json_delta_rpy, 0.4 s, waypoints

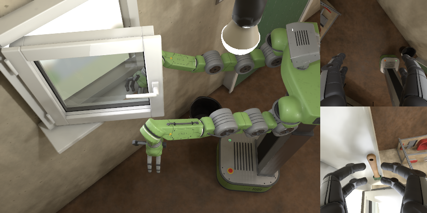R 806 74 1200, 51 36 -78, -56 83 0, 30, tips 18 -23 131, 18 23 131, -18 23 131, -18 -23 131. L 646 406 1248, 0 0 -100, 0 -100 0, 126, tips 18 74 147, 18 -74 147, -18 -74 147, -18 74 147. Camera 545 872 2526, 7 -48 -87, -100 -9 -3

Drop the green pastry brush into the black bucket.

{"right": {"position": {"x": 1.5, "y": 0.1, "z": -14.4}, "rotation": {"roll": -0.1, "pitch": 0.0, "yaw": 0.0}, "thumb": {"thumb_x": 0.0, "thumb_y": 0.1, "thumb_z": 0.0}, "index": {"index_x": 0.0, "index_y": -0.4, "index_z": 0.1}, "middle": {"middle_x": 0.0, "middle_y": -0.4, "middle_z": 0.1}, "ring": {"ring_x": 0.0, "ring_y": -0.3, "ring_z": 0.1}}, "left": {"position": {"x": 0.0, "y": -0.2, "z": -0.2}}}
